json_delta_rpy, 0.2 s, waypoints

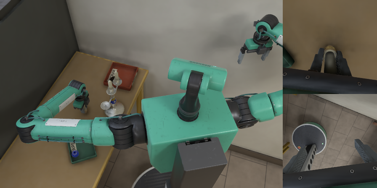R 354 -415 1231, 0 0 -100, 0 -100 0, 110. L 483 450 843, 1 0 -100, 91 -42 1, 28. Base. Camera -460 257 2207, 58 -9 -81, -17 -98 -1

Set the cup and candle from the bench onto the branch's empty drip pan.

{"right": {"position": {"x": -0.3, "y": 0.0, "z": 0.1}, "rotation": {"roll": 0.0, "pitch": -0.1, "yaw": 0.0}}, "left": {"position": {"x": -2.8, "y": -3.3, "z": 40.1}, "rotation": {"roll": 0.0, "pitch": 0.1, "yaw": 0.5}, "grip": 0.00}, "base": {"forward": -0.1, "left": 0.0, "turn_left": 0.0}}
